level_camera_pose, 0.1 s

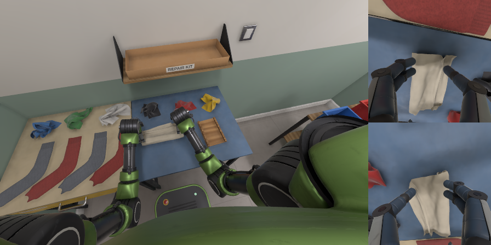R -33 753 434, 0 100 1, 18 1 -98, 55, tips 0 -37 145, 12 36 147, -12 36 147. L -269 753 371, 0 100 0, -31 0 95, 55, tips 0 36 145, 12 -36 146, -12 -35 147. Base. Camera 1604, 0 85 53, 100 0 0
R492688358500600501518501402055t500500500i500500500m500500500 L433688343500600500469500595055t500500500i500500500m500500500 B500500500

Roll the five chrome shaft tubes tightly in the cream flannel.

R494688354500600500519501402056 L434688339500600500469501595055
